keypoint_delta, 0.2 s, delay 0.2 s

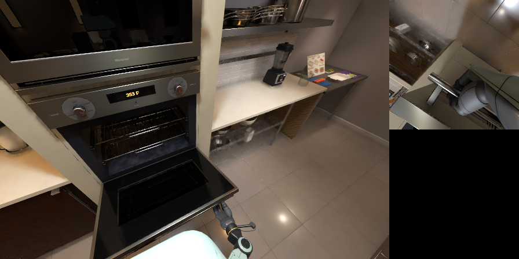R 142 872 373, -34 -38 86, -15 93 34, 0, tips 21 54 145, 32 62 150, 5 57 146, -16 58 146. Base. Head 66 42. Camera 1735, 0 67 74, 100 0 0

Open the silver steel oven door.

R508571491500497497500497498t505515494i494480491m500499500r500500500 B500500500
